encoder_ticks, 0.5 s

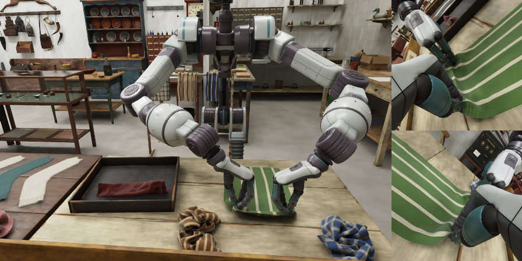R joints 73 24 -73 76 86 -54 -52, 742 62 852, 13 3 -99, -1 100 2, 0, tips 19 48 154, 25 65 155, 6 63 156. L joints 75 44 -74 74 106 -57 -77, 766 216 857, 15 -2 -99, 0 100 -2, 0, tips 20 -48 154, 26 -64 155, 6 -60 154. Torso joints 533. Base. Camera 1499 11 1402, -93 -11 -36, -11 99 -2
2884,2317,1214,2916,3025,1433,1451,0,19,48,154,25,65,155,6,63,156,2904,2543,1204,2887,3257,1396,1168,0,20,-48,154,26,-64,155,6,-60,154,533,0,0,2048

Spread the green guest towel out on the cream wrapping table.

2888,2346,1195,2981,2980,1469,1492,0,24,76,143,28,46,148,7,53,151,2904,2587,1192,2969,3235,1446,1193,0,24,-75,143,28,-45,148,7,-53,150,533,0,0,2048
